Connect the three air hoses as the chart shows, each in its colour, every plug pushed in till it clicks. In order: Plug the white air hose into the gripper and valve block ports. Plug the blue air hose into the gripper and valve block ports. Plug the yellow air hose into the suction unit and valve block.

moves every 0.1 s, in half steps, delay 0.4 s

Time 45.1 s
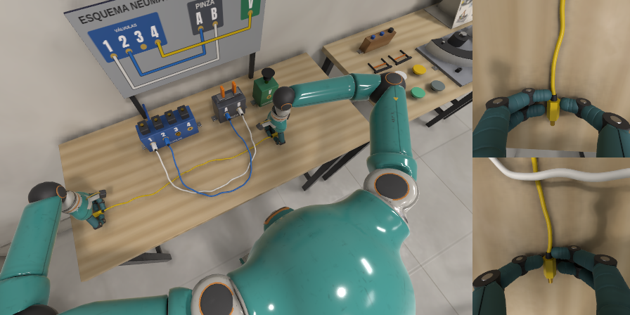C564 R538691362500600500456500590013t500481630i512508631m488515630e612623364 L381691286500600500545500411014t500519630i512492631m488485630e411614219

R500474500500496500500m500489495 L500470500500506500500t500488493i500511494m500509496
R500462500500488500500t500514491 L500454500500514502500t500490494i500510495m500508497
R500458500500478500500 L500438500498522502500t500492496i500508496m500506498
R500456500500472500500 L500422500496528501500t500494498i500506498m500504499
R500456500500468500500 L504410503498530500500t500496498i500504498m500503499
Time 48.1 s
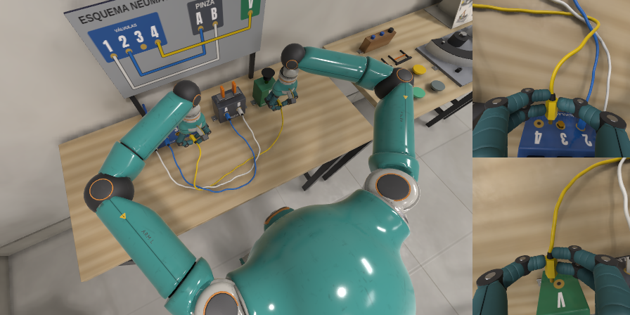C564 R543673386501600500405500468009t500485629i512509631m488513629e614619363 L463671346491599494418489444010t500516630i512491632m488486631e434613283

R496504512 L495504509
R497500506 L497500504
L500500502
hold
hold
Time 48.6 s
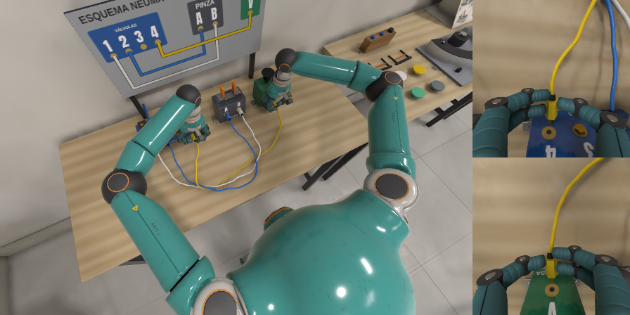C564 R541680391500600500410500455009t500485629i512509631m488513629e610623365 L460681353490599494411488456010t500516630i512491632m488486631e437619287

hold
R497498506504500503500 L499496506502498502500
R495498509506500503500 L498494512504496503500
R497500510504500503500 L500496512
R497500508 L499500510
R497500508 L497500510
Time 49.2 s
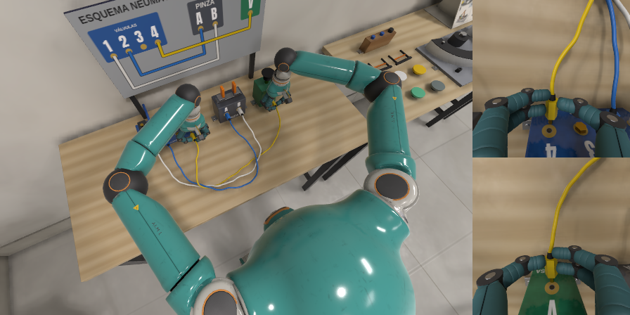C564 R540681392500600500410500456009t500485629i512509631m488513629e610623365 L460681354490599495411488456010t500516630i512491632m488486631e437619287

R495500509 L495500509
R495500507 L495500507
R497500506 L497500506
Rt500516490i500486492m500488494 L497500506t500495498
R497500504t500518489i500484491m500486493
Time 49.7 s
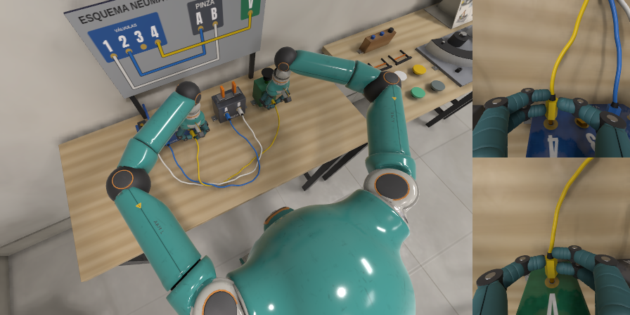C564 R539680395499600503410500456009t500485629i512509631m488513629e609623365 L459681357489599496412488454010t500516630i512491632m488486631e439619289

Rt500520487i500483489m500485492
hold
Rm500484492
R497500504t500518488i500484490m500486493
R497500506t500516490i500486492m500488494 L497500506500502500500
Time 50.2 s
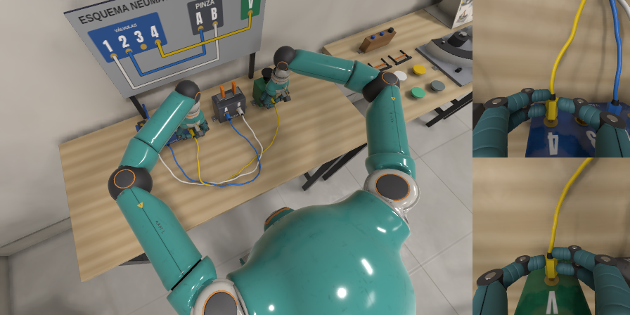C564 R539680395499600503410500456009t500485629i512508631m488513629e608623365 L459680357489599496412488454010t500516630i512491632m488486630e439619289

R497500510t500514492i500487493m500489495 L495498509498502498500
R494500515t500511493i500489494m500491496 L490498517
R491500523t500509495i500491495m500493497 L487500522500500500500
R491502521t500507497i500493497m500495498 L487502520
R491500521t500504498i500495497m500497499 L485500520
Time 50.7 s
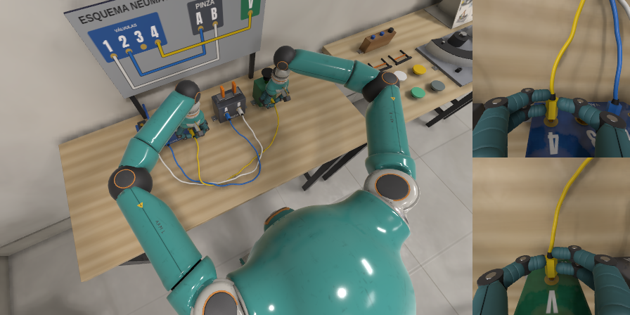C564 R539680396499600503410500456009t500485629i512509631m488513630e608623365 L459680357489599496411488455010t500516630i512491632m488486630e439619289

R493502521i500495497 L485502520
hold
R496502514 L488502512
R499504506e504490499 L493502507
R502504502 L495502503
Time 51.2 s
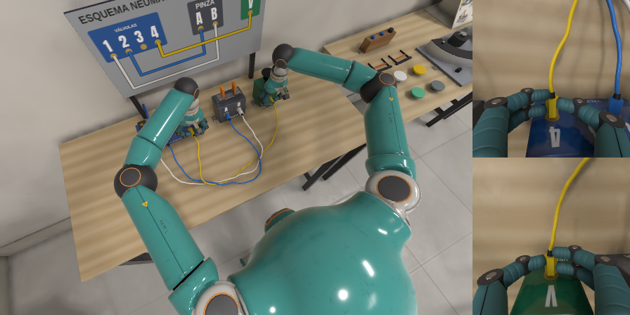C564 R538680397499600503411500455009t500485630i512509632m488513630e606624365 L458680359490599495411488456009t500515630i512491632m488487630e442620291

R502502500 L496502499
hold
hold
R499500506496496497500 L493500505498506500500
R498498512494494497500 L491498509496512499500
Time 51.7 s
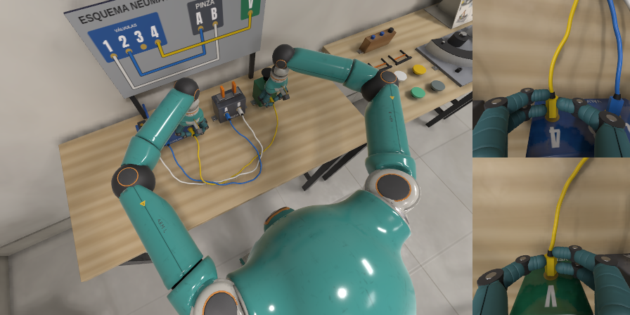C564 R538680397498600503411500455009t500485630i512509632m488513630e607622365 L458680359489599496411488456009t500515630i512491632m488487630e441619291

R498498516 L488498512498508500500
R495500520 L486500516
R493500519500500500500 L487500518
hold
R495502520 L490502515
